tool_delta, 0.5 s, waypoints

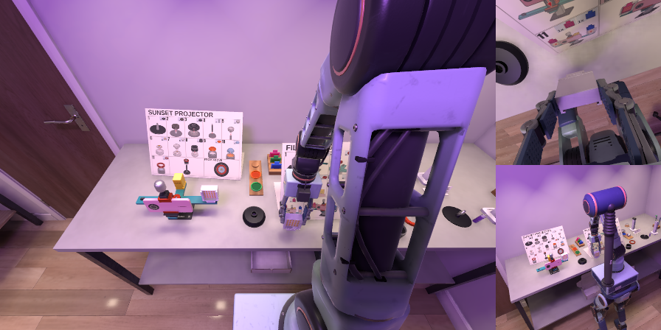R 152 589 329, -2 99 -16, 100 0 -9, 57. Base. Head 0 46. Camera 695, 0 72 70, 100 0 0

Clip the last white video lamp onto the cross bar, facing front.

R520442379499499499491 B500500500 E501498
